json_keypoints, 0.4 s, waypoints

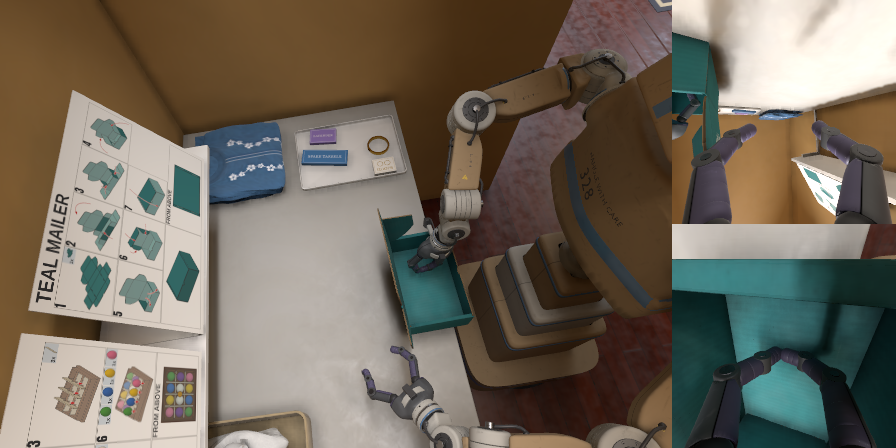R 446 -41 814, 27 9 -96, -96 -2 -27, 0, tips 0 -10 144, 0 3 142. L 609 208 944, 41 -77 -49, 88 48 0, 65, tips 0 41 146, 0 -40 147. Base. Camera 648 359 1942, 1 -46 -89, -99 14 -9
{"right": {"points": [413.6, -52.0, 928.8, 455.2, -41.2, 816.3, 436.0, -41.5, 810.9], "thumb": [0.0, -9.6, 144.0], "index": [0.0, 3.1, 142.0]}, "left": {"points": [559.4, 300.1, 1003.3, 646.1, 228.4, 943.9, 571.7, 188.0, 944.3], "thumb": [0.0, 40.9, 146.1], "index": [0.0, -40.3, 146.6]}, "base": [0.0, 0.0, 0.000]}

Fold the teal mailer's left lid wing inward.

{"right": {"points": [413.1, -52.5, 920.9, 452.9, -41.9, 807.8, 433.6, -42.2, 802.7], "thumb": [0.0, -4.5, 142.9], "index": [0.0, 2.2, 142.0]}, "left": {"points": [558.7, 294.6, 1003.5, 646.0, 223.5, 944.0, 571.4, 182.8, 944.0], "thumb": [0.0, 41.0, 146.1], "index": [0.0, -40.1, 146.5]}, "base": [0.1, 0.0, 0.000]}
